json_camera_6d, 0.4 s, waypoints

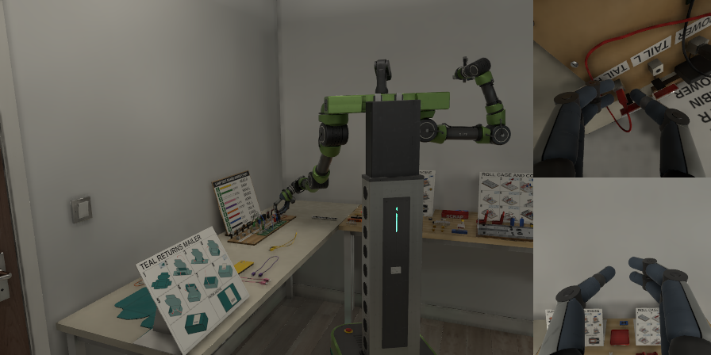R 1067 -541 2295, 44 -4 90, 90 -4 -44, 19, tips 0 -18 145, 12 17 147, -12 17 147. L 76 214 2726, -43 87 26, -77 -20 -60, 21, tips 0 20 145, 12 -19 146, -12 -18 147. Base. Camera 1500, -4 -98 -17
{"right": {"position": [1.067, -0.541, 2.295], "rotation": [-0.051, -0.999, -0.015, 0.896, -0.039, -0.443], "gripper": 0.019, "thumb": [0.000, -0.018, 0.145], "index": [0.012, 0.017, 0.147], "middle": [-0.012, 0.017, 0.147]}, "left": {"position": [0.076, 0.214, 2.726], "rotation": [0.471, 0.456, -0.755, -0.771, -0.203, -0.604], "gripper": 0.021, "thumb": [0.000, 0.020, 0.145], "index": [0.012, -0.019, 0.146], "middle": [-0.012, -0.018, 0.147]}, "base": [0.000, 0.000, 0.000]}

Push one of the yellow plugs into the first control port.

{"right": {"position": [1.065, -0.539, 2.298], "rotation": [-0.052, -0.999, -0.014, 0.900, -0.041, -0.435], "gripper": 0.018, "thumb": [0.000, -0.018, 0.145], "index": [0.012, 0.017, 0.147], "middle": [-0.012, 0.017, 0.147]}, "left": {"position": [0.092, 0.152, 2.710], "rotation": [0.471, 0.456, -0.755, -0.771, -0.203, -0.604], "gripper": 0.021, "thumb": [0.000, 0.020, 0.146], "index": [0.012, -0.019, 0.146], "middle": [-0.012, -0.018, 0.146]}, "base": [0.000, 0.000, 0.000]}
